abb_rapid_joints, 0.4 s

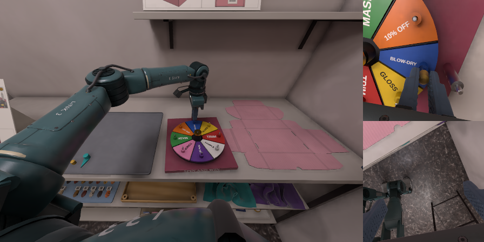R joints -6 108 18 114 -69 93 -152, 352 -398 1052, 0 0 -100, 0 -100 0, 110. L joints 95 15 -96 62 -84 88 -23, 575 89 942, 0 0 -100, 94 35 0, 14. Torso joints 362. Base. Head 16 40. Camera 111 23 1300, 74 21 -64, 27 -96 0
T_ROB_R: MoveAbsJ [-5.7,108.3,17.6,113.6,-68.7,92.8,-152.1], vmax, fine, tool0;
T_ROB_R: g_MoveTo 110.0;
T_ROB_L: MoveAbsJ [94.6,15.4,-96.0,62.1,-83.9,87.7,-23.1], vmax, fine, tool0;
T_ROB_L: g_MoveTo 13.9;
Set_torso [362.2];
Set_base [0.0,0.0,0.0];
Set_head [15.8,40.0];

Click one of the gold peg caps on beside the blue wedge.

T_ROB_R: MoveAbsJ [-5.9,108.4,17.6,113.5,-68.7,92.7,-152.1], vmax, fine, tool0;
T_ROB_L: MoveAbsJ [93.6,15.2,-96.5,61.7,-84.5,86.9,-23.3], vmax, fine, tool0;
T_ROB_L: g_MoveTo 0.0;
Set_base [-0.1,0.1,0.0];
